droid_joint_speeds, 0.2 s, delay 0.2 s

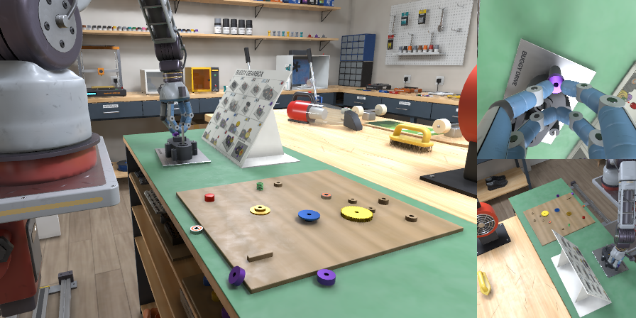R joints -59 51 86 -7 45 43, 564 531 80, 5 -7 -100, 93 36 3, 7, tips 19 -10 146, 18 13 147, -18 5 145, -18 -5 145. Torso joints 520. Base. Camera 288 -566 289, 39 88 -27, 91 -41 0

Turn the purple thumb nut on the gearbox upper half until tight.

[0.00, 0.00, 0.00, 0.00, 0.00, 0.00, 1.00, 0.000, 0.000, 0.000, 0.000, 0.000, 0.000, 0.000, 0.000, 0.000, 0.000, 0.000, 0.000, 0.000, 0.000, 0.000, 0.00]
